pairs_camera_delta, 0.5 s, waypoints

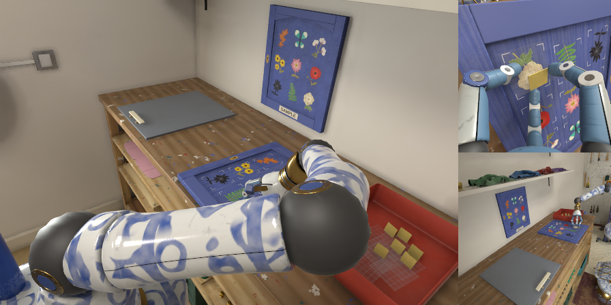R 72 147 798, -44 55 71, 18 -72 67, 44, tips 0 -30 147, 26 15 147, -26 15 147. Base. Camera 593, 3 -85 -53

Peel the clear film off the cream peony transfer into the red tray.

position x=-6 y=+7 z=+11 rotation rx=-15.0 ry=+4.6 rz=-27.9 thumb thumb_x=+0 thumb_y=+0 thumb_z=+0 index index_x=+0 index_y=+0 index_z=+1 middle middle_x=+1 middle_y=+0 middle_z=-1 | base forward=+0 left=+0 turn_left=+0.0
